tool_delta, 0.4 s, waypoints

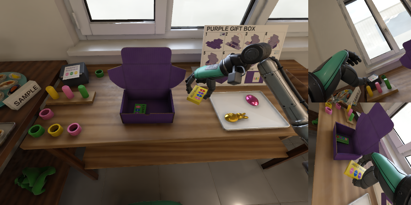R 176 370 374, 1 100 1, -82 0 57, 48, tips 15 15 124, 24 78 126, 6 78 125, -10 43 56, -22 42 51. L -429 238 221, 25 52 81, 5 83 -55, 55, tips 15 -12 124, 21 -82 126, 4 -82 126, -13 -83 121, -27 -85 109. Base. Head -3 40. Camera 501, 1 75 66, 100 -1 0

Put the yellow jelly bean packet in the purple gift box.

R571595503500500444485t500509499i499496500m500495499r500500500l501499500 L500500500500500500501t500501501i500500500m500500500r500500500l500500500 B500500500
